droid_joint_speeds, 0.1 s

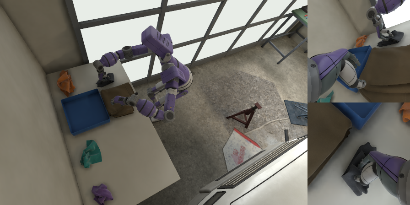R joints 108 4 -72 33 71 -97 10, 585 -83 39, -68 -22 -70, 67 21 -71, 7, tips 17 39 122, 21 61 125, 4 60 124, -13 57 122. L joints 75 72 -35 115 78 -59 6, 526 265 164, 15 -8 -99, -85 50 -17, 51, tips 15 -14 124, 21 -80 126, 4 -80 126, -12 -81 122. Torso joints 368. Base. Camera 562 938 1469, -22 -43 -87, -97 21 15

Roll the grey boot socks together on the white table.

[0.01, -0.15, -0.02, -0.27, -0.02, 0.07, -0.19, 1.00, 0.000, 0.000, 0.000, 0.000, 0.000, 0.000, 0.000, 0.000, 0.000, 0.000, 0.000, 0.000, 0.00, 0.00, 0.00, -0.01, 0.01, 0.01, -0.01, 0.46, 0.000, 0.000, 0.000, 0.000, 0.000, 0.000, 0.000, 0.000, 0.000, 0.000, 0.000, 0.000, 0.000, 0.000, 0.000, 0.00]
